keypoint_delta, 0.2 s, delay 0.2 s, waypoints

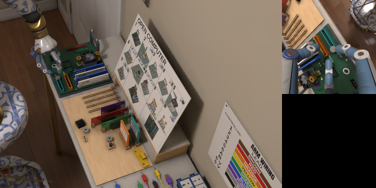R -259 1437 1244, 33 86 -38, -61 51 61, 38, tips 0 -32 147, 21 12 147, -21 12 147. Base. Camera 1516, 5 78 62, 100 -6 0

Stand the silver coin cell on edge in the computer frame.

R490509509507485492531479469t500512497i492496497m508496497 B500500500
